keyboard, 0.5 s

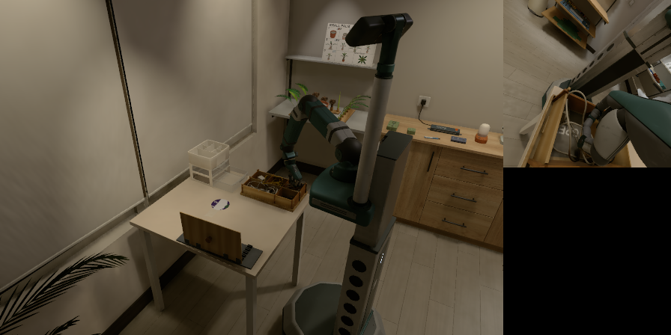R 235 1087 1636, -17 98 6, 55 15 -82, 0, tips 17 40 106, 20 49 107, 7 45 62. Base. Camera 1151, 0 51 86, 100 0 0

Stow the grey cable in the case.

> f38 w5 k2 l1
